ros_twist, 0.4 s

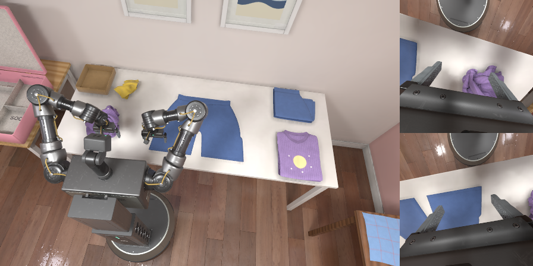R 353 -161 1000, 0 0 -100, 0 100 0, 110. L 368 123 983, 0 0 -100, 0 100 0, 110. Base. Camera -320 -422 2344, 48 0 -88, 7 -100 4

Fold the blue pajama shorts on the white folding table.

right_twist: {linear: {x: 0.001, y: 0.000, z: -0.001}, angular: {x: 0.00, y: 0.00, z: 0.00}}
right_gripper: {position: 0.110}
left_twist: {linear: {x: 0.001, y: 0.000, z: 0.000}, angular: {x: 0.00, y: 0.00, z: 0.00}}
left_gripper: {position: 0.110}
cmd_vel: {linear: {x: 0.147, y: -0.003}, angular: {z: -0.102}}
